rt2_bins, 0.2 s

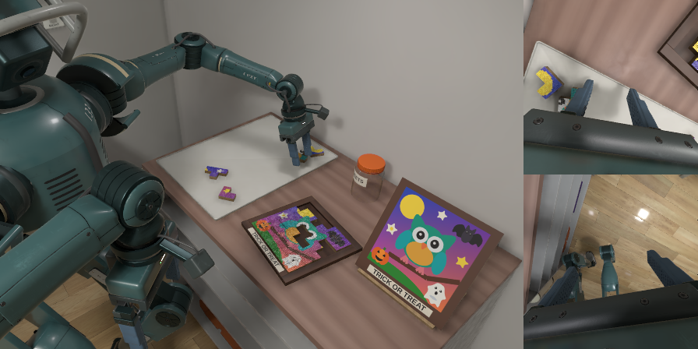R 354 -219 250, 0 0 -100, 0 -100 0, 110. L 488 455 64, 24 -11 -97, -42 -91 0, 55. Base. Camera 566 -532 756, -15 78 -61, 98 20 1

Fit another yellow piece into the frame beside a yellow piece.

0 128 128 128 128 128 128 0 132 152 128 125 122 180 128 128 128 128
